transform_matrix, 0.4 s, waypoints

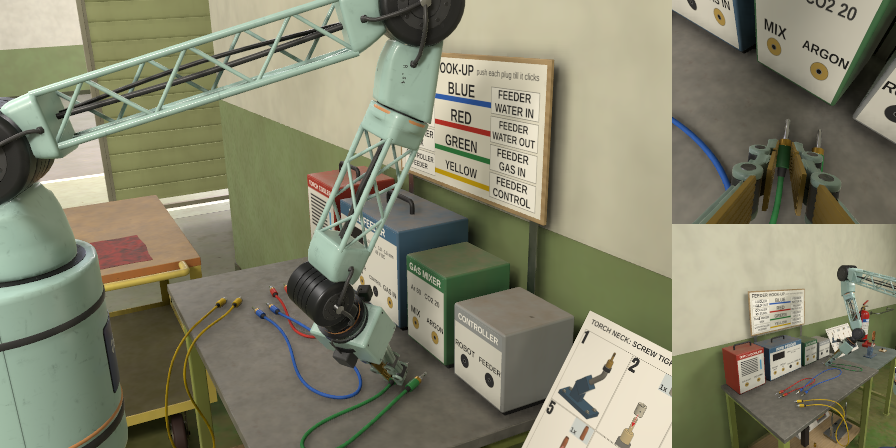R 656 -35 29, 55 33 -77, 52 -86 0, 16. Camera 117 -1075 726, 37 88 -31, 92 -40 -5
matrix: 0.655 0.517 0.551 0.656 0.397 -0.856 0.331 -0.035 0.643 0.002 -0.766 0.029; gripper: 0.016

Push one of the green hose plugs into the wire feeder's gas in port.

matrix: 0.688 0.469 0.554 0.658 0.367 -0.883 0.291 -0.006 0.626 0.003 -0.780 0.074; gripper: 0.000
